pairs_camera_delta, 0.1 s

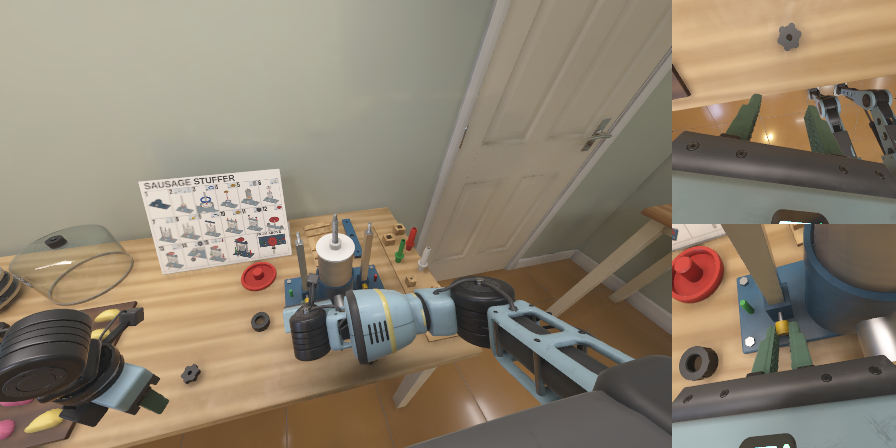R -77 221 616, -14 10 98, 98 -13 16, 14. L -336 308 391, 0 77 64, 98 12 -15, 54. Base. Head -12 40. Camera 1363, 0 -77 -64

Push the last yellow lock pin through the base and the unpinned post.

R: position x=-1 y=-5 z=+5 rotation rx=+0.3 ry=-0.1 rz=+0.1 grip=-14 | L: position x=+0 y=+0 z=+0 | base forward=+0 left=+0 turn_left=+0.0 | head pan=-0.1 tilt=-0.1
